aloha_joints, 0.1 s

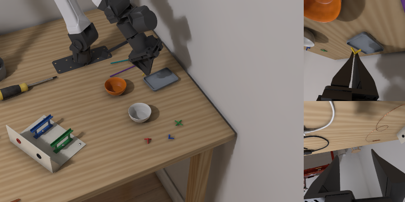R joints -26 -20 127 47 53 -39, 320 -339 120, 58 38 -72, -41 90 15, 75. L joints -33 -27 144 28 95 7, 265 443 57, 43 38 -82, -66 75 0, 5. Camera 1315 -100 1167, -61 33 -73, 46 89 2
[-0.575, -0.467, 2.511, 0.489, 1.651, 0.120, 0.06, -0.459, -0.345, 2.212, 0.827, 0.927, -0.678, 1.00]

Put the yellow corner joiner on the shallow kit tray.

[-0.680, -0.369, 2.508, 0.377, 1.587, 0.041, 0.06, -0.459, -0.345, 2.212, 0.827, 0.927, -0.678, 1.00]
